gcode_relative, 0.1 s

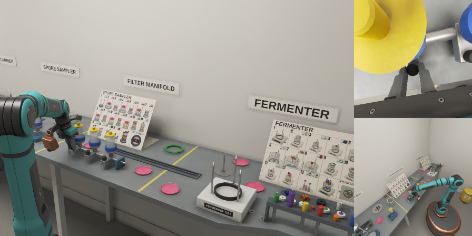R 367 401 70, 24 9 -97, 34 -94 0, 23. Base. Camera -167 -1050 745, 62 72 -33, 76 -64 3

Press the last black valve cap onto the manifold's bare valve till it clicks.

G91 G1 X-0.3 Y0.1 Z0.1 A0.0 B0.0 C0.0 S0.0
